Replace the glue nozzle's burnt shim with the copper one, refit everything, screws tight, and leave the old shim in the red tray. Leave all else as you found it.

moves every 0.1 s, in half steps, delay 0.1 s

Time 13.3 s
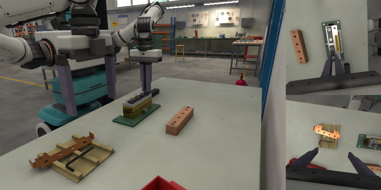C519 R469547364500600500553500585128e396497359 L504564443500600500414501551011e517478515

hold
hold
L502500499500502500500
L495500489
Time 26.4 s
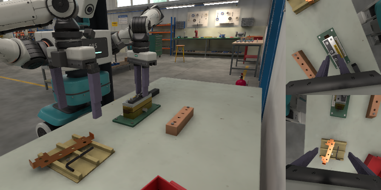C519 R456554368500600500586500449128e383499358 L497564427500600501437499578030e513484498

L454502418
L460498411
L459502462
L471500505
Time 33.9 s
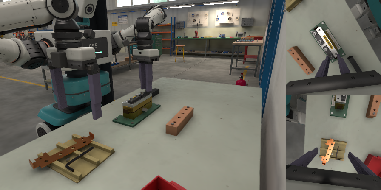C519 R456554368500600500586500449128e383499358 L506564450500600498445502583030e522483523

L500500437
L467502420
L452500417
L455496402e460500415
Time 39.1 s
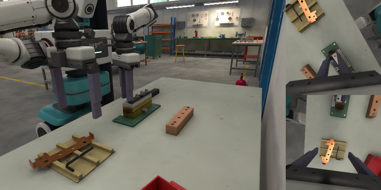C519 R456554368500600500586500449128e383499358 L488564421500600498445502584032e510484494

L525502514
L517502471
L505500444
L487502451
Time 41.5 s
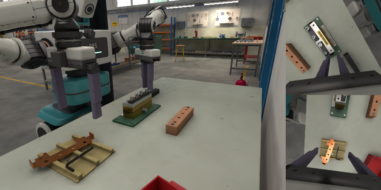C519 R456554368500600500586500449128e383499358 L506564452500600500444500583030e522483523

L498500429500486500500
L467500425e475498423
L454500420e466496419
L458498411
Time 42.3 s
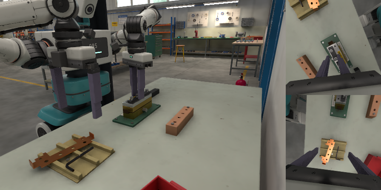C519 R456553369500600500586500449128e383499358 L492564420499600502437498578030e508486489

L460502469
L475498513
L504500556
L533498575e543476572
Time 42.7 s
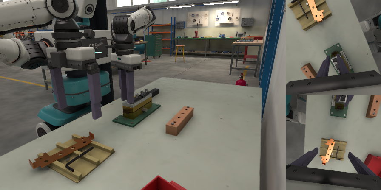C519 R456554368500600500586500449128e383499358 L485564417500600501437500578030e508485490

L547500581e544480579
L545502594e542488580
L547498586e536492581
L542502593
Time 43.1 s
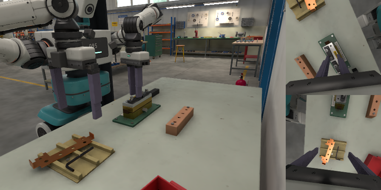C519 R456554368500600500586500449128e383499358 L496564432501600496437503578032e517481508

L547498586
L542502589
L541498533
L525504487
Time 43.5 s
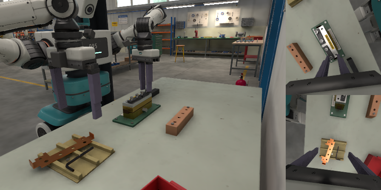C519 R456554368500600500586500449128e383500358 L506563449500600497437502578030e522482522

L500500442
L468500427e475498419
L454500420e467496416
L456498408
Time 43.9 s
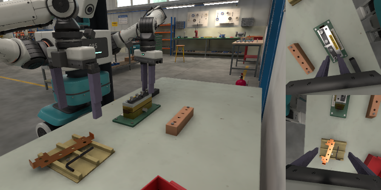C519 R456553369500600500586500449128e383499358 L503564439499600502437498578032e517483507

L453502414
L459496409
L454500416
L457496414
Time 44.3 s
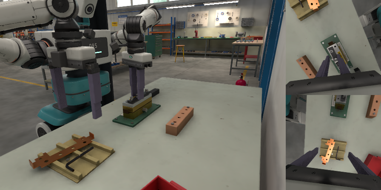C519 R456554368500600500586500449128e383499358 L492564420499600501437499578030e508486489

L460502469
L476498514
L505500560e528474551
L533498575
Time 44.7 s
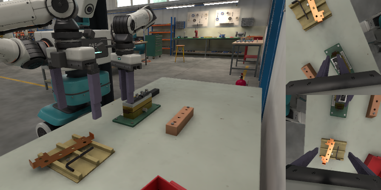C519 R456554368500600500586500449128e383499358 L485564417500600500437500578030e508484490

L547500581
L542502593
L546498584
L543502595e531494581
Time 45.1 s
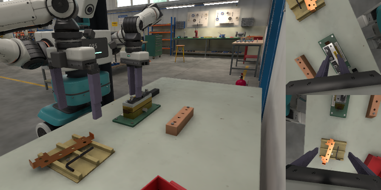C519 R456554368500600500586500449128e383500358 L496563433501600498437502578031e517482508

L547498586e525496581
L539504592e521502574
L529500555
L504504534
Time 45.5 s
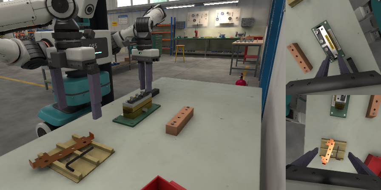C519 R456554368500600500586500449128e383499358 L506563449501600497437502578031e522482524

hold
hold
hold
hold
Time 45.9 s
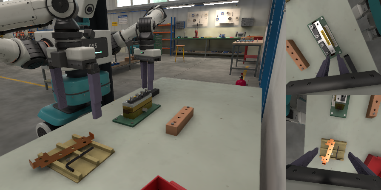C519 R456554368500600500586500449128e383499358 L505564452500600500437500578030e522482524

R500500500500500500460 L500500500500500500540
R500500500500500500460
R500500500500500500460
R500500500500500500460
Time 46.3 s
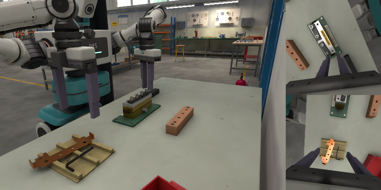C519 R456554368500600500586500449092e383499358 L505564452500600500437500578038e522482524

R500500500500500500478
hold
hold
hold
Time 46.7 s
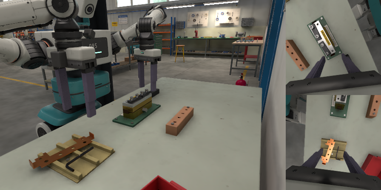C519 R456554368500600500586500449070e383499358 L505564452500600500437500578070e522482524

hold
hold
R510500515501500497500 L500500496497494504500
R525502541506500495500e514490502 L498500492488484508500
R540504567513500494500e526484503 L495500489481478512500
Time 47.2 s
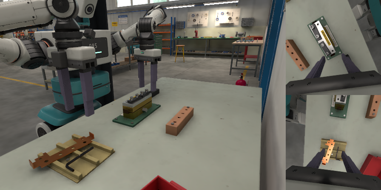C519 R458554371501600501586500449070e385498358 L505564451498600498434501575070e522482526

R553502588516500492500 L495500489480478514500
R559504596517500489500 L494500487483478515500
R560504598517500489500 L494502487484478517500
R559504600517500489500e550490506 L495504489484478517500
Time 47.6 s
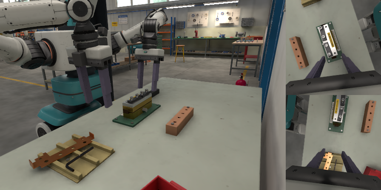C519 R470555390507599512586500449070e395496359 L504564448489598483422503563070e525486534

R561504599519500488500e551490508 L497510490484478517500
R559508596519500488500e551496508 L496518493488484513500
R556520590517500489500e551504508 L498530496494494505500
R541544569513500491500 L499536498
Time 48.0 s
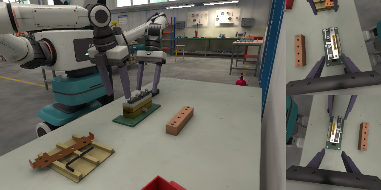C519 R482556412515596525586500449070e407494361 L503567446482594471414500551070e527491539

R521570534 L500532500
R506574508 L500522500
R502556499 L500510500
R500532500
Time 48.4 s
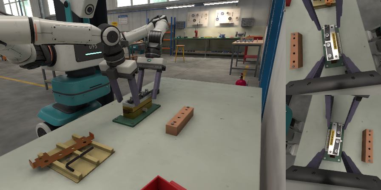C519 R487570419517594529586500449070e411500360 L503573446482594471414500552070e528493539

R500514500
hold
hold
hold
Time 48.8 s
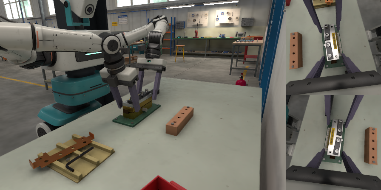C519 R487573419517594529586500449070e411501360 L503573446482594471414500552070e528493539

R499498498500500500460 L500500500500500500460
R500498500500500500460 L500500500500500500460
R500500500500500500460 L500500500500500500460
R500500500500500500460
R500500500500500500490 L500500500500500500460
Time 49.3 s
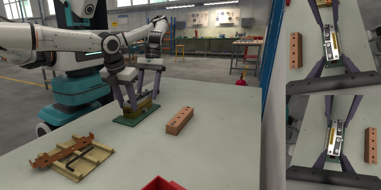C519 R487573419517594529586500449048e411501360 L503573446482594470414500552048e528493539

R500500500500500500490 L500500500500500500460
R500500500500500500490 L500500500500500500490
L500500500500500500490
R500498500 L500498500500500500490
R500492500 L500492500
R500486500 L500486500
R500482500 L500482500
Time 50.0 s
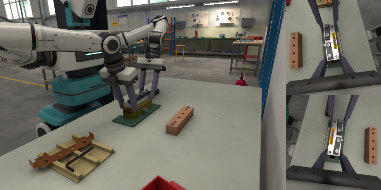C519 R487572419517594529586500449048e411501360 L503572446482594471414500551048e527493539

R500480500 L500480500
R500484500 L500484500
R500482500 L500482500
hold
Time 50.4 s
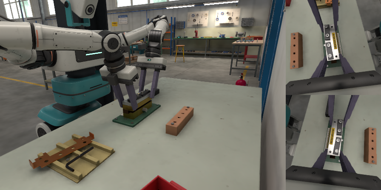C519 R487572419517594529586501449048e411501360 L503572446482594471414499551048e527493539

hold
hold
R500498500502500499500
hold
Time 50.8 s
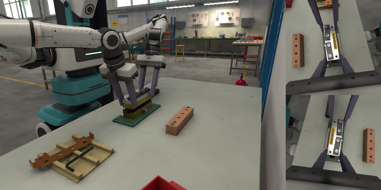C519 R487570418517594529586500449048e411500360 L503570446482594471414500552048e527492539

hold
hold
R500478500 L500480500
R501462502e495480503 L501464502e492482506
R506450508 L506452508
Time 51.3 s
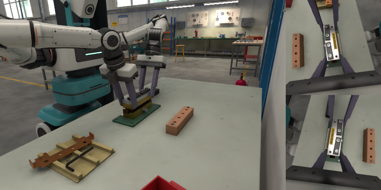C519 R487568418517594529586501449048e411498361 L503568446482594471414499552048e527490539

R516450519 L516452519
R533462539 L534464541
R550480560 L551482562
R557492570 L558494572
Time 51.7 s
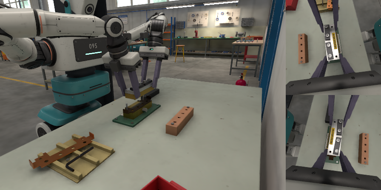C519 R492560425517594529586500449048e420494366 L509560452482594471414500552048e525491550

R559496569e573488544 L558498572e489522568
R558494567e569488548 L557496570e487518563
R555496566e567494549 L556496568e486522556
R557502565e563500551 L556502568e486524552
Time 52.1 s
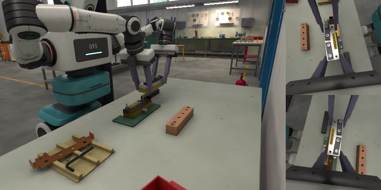C519 R505560440517594529586500449048e436491377 L522560468482594470414500551048e523496564

R555512564 L555512566e486526547
R549530558 L550530560e488528539
R543548550 L544548552e491530531
R531562536 L532562538e495528521
